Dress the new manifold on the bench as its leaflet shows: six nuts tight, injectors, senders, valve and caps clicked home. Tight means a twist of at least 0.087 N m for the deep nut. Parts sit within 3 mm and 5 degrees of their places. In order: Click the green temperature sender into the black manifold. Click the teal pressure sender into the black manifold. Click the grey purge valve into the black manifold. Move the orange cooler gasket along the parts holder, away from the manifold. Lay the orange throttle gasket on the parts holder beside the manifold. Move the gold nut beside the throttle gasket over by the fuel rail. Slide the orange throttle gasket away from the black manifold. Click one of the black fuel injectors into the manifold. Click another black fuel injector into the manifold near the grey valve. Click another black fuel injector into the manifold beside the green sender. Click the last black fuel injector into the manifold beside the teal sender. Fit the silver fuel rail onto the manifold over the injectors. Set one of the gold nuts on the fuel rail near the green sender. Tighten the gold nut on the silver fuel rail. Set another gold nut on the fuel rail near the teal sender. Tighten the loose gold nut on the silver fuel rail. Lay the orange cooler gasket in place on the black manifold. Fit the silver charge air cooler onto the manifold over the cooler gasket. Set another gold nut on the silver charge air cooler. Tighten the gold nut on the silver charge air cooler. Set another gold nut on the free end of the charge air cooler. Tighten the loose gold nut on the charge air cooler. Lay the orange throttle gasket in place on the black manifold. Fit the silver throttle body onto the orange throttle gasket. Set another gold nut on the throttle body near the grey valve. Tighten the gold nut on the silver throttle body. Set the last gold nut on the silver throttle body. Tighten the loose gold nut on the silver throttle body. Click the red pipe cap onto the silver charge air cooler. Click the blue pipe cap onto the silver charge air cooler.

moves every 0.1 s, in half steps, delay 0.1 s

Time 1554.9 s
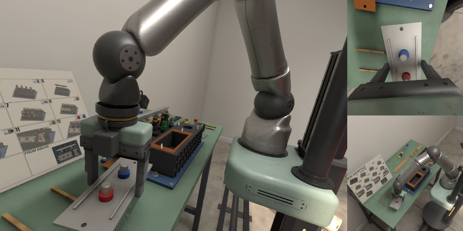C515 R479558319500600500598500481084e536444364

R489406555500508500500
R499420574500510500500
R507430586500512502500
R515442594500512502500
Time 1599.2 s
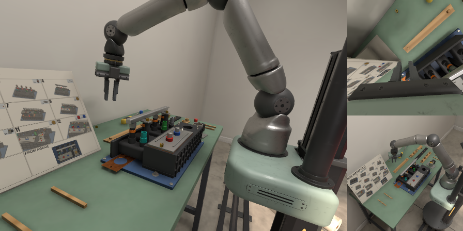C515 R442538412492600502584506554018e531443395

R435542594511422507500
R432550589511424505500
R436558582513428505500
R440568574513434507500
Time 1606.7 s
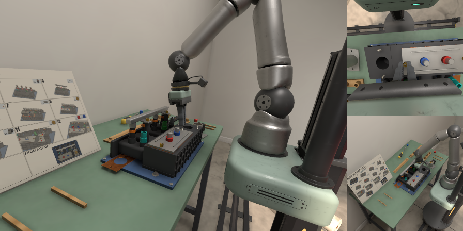C515 R515553405517598492462499407009e566429412

R499512498504500507500
R500514500503500505500
R500512500
R500508500
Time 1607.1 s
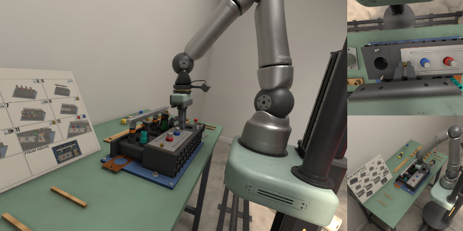C515 R515556405511599496462500407009e567429411

hold
hold
R500502500500526500500
R500502500500552500500
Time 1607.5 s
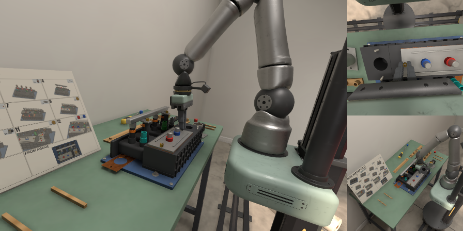C515 R515556405511599496460500408009e566429411

R500502500500556500500
R500502500500548500510
R500502500502528500506
R500502500502510500500
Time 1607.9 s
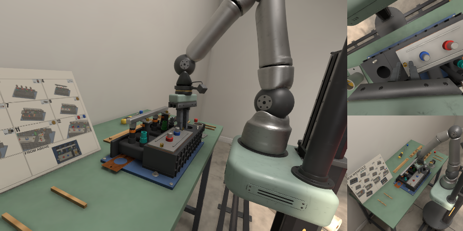C515 R515557405509599492429500430018e567428410

R498500500500502500500
R498500500501500502500
R500500500508500510500
R502500499515494516500
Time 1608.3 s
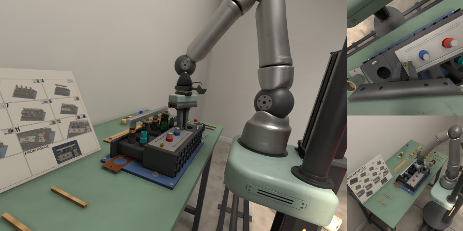C515 R515557405507600493428500431015e567428409

R502502499511460513500
R500502500505426505500
R500500502500420500500
R500500500500430500485
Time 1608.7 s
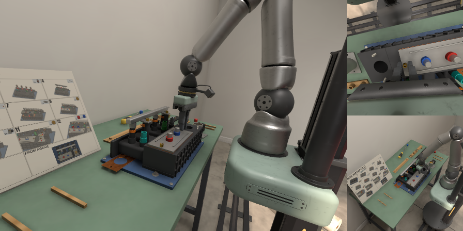C515 R515557405500600500457500409015e570427404

R500500500500458500500
hold
R500500500500498500500
R500500500500506500500
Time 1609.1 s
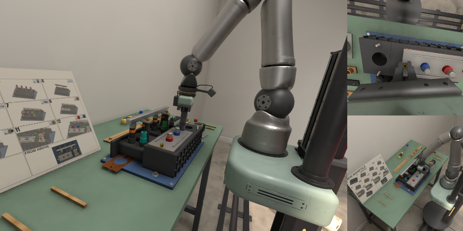C515 R515557405500600500482500402010e571427405

R500500500500540500500
R500500500500576500500
R500500500500600500500
R500500500500612500500
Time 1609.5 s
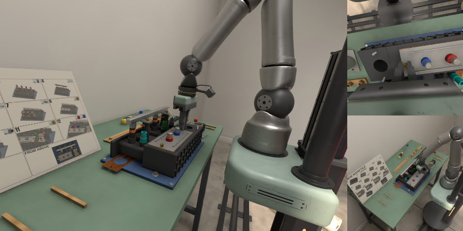C515 R515557405500600500446500416010e571427404

R500500500500616500500
R500500500500618500500
R500500500500618500500
R500500500500618500500
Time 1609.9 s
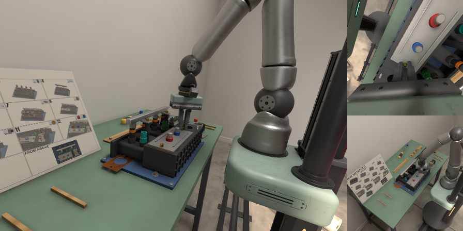C515 R515557405500600500401500488010e570426402

R498500500500618500500
R498500500500616500500
R498500500500616502500
R498500500500618502500
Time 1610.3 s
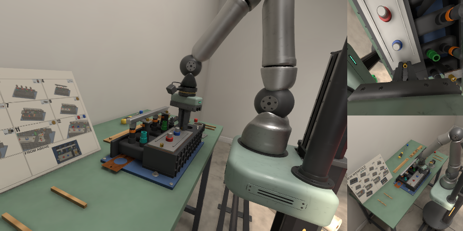C515 R515557405500600500428500570010e570426400

R498500500500618500500
R498500500500616500500
R498500500500616500500
R498500500500618500500
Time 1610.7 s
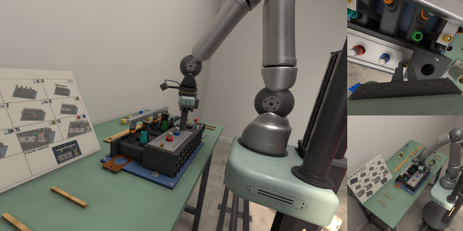C515 R515557405500600500509500600010e569426399

R498500500500618502500
R498500500501618502500
R498500500500616500500
R498500500500616500500
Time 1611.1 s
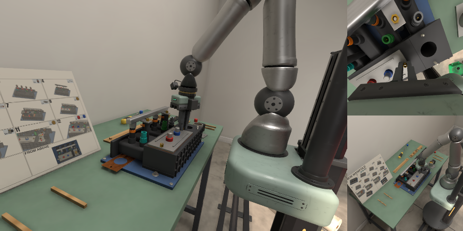C515 R515557405500600500583500556010e569426398

R498500500500618500500
R500500500500618502500
R500500500500618502500
R500500500500618500500
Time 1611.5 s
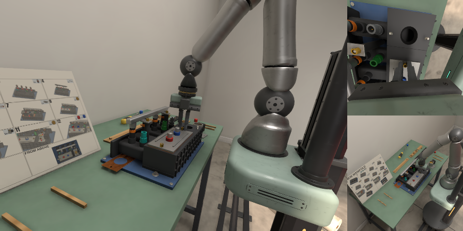C515 R515557405500600500596500471010e569426397

R500500500500616500500
R500500500500614500500
R500500500500598500500
R500500500500576500510
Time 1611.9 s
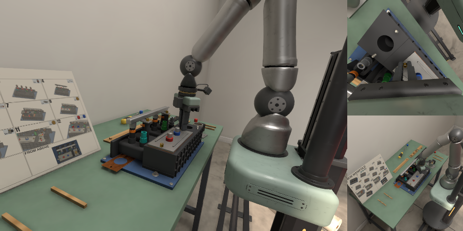C515 R515557405500600500540500408010e569426396

R500500500500544500504
hold
hold
R500500500500494500500
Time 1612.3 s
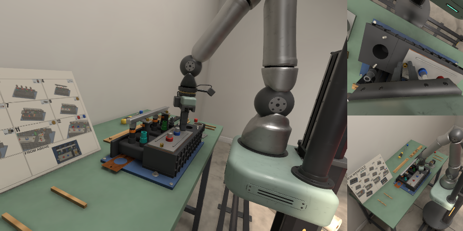C515 R515557405500600500514500401014e569426396

R500500500500462500500
R500500500500428500500
R500500500500404500500
R500500500500394500500
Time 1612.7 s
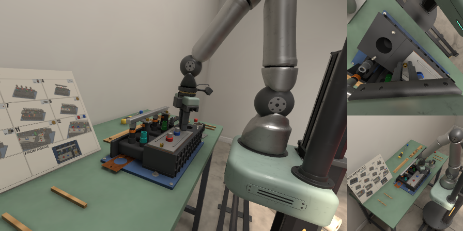C515 R515557405500600500549500413014e569426396

R500500500500390500500
R500500500500388500500
R500500500500388500500
R500500500500388500500
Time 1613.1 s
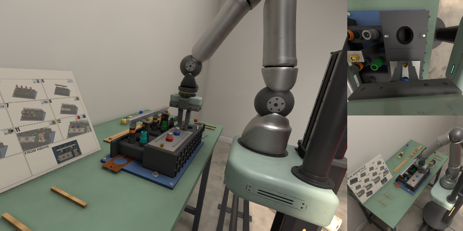C515 R515557405500600500598500478014e569426396

R500500500500390500500
R500500500500390500500
R500500500500388500500
R500500500500388500500e499500512
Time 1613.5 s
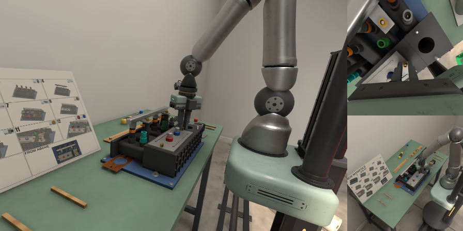C515 R515557405500600500582500558014e569426397

R500500500500390500500
R500500500500390500500
R500502498502388500500
R500500500502388500500
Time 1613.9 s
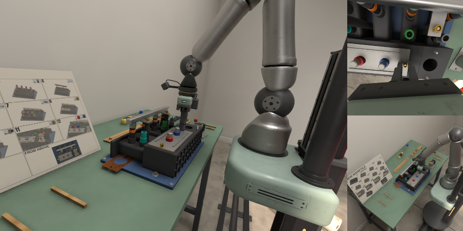C515 R515557405500600500511500599014e569426399

R500500500500390498500
R500500500500390498500
R500500500500388500500
R500500500500388500500
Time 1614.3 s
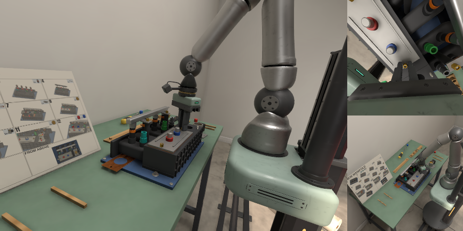C515 R515557405500600500433500574014e569426400

R500500500500390500500
R500500500500390500500
R500500500500388500500
R500500500500392500500
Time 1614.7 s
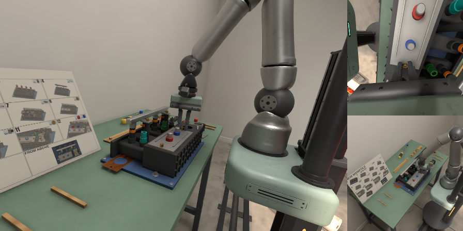C515 R515557405500600500400500500014e569426401

R500500502500408500500
R500500500500428500486
R500500500500458500500
hold
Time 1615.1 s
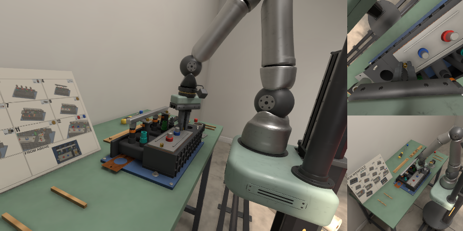C515 R515557405500600500419500441010e570426402

hold
hold
hold
R500500500500538500500
R500500500500576500500
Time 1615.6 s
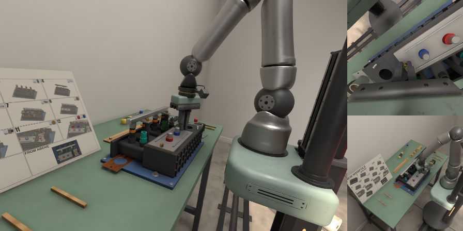C515 R515557405500600500419500442010e570426403

R500500500500596500500
R498500500500606500500
R498500500500610500500
R498500500500610502500
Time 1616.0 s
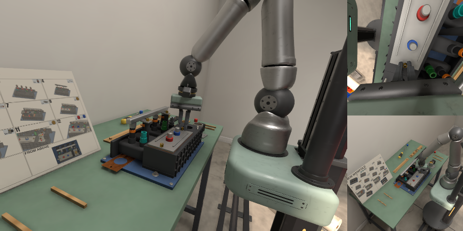C515 R515557405501600500401501513010e569426401

R500500500500612502500
R500500500500612500500
R500500500500610500500
R500500500500610500500
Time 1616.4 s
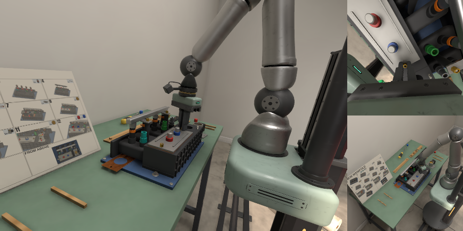C515 R515557405500600500444500583009e569426400

R500500500500612500500
R500500500500612500500
R500500500500612500500
R500500500500610500500
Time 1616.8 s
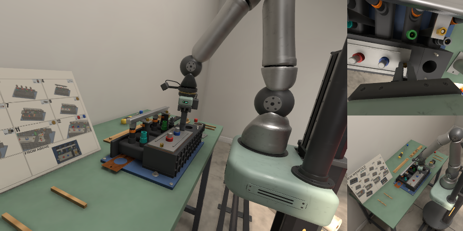C515 R515558405500600500524500597009e569426398

R500500500500610500500
R500500500500612500500
R500500500500612502500
R500500500500610502500
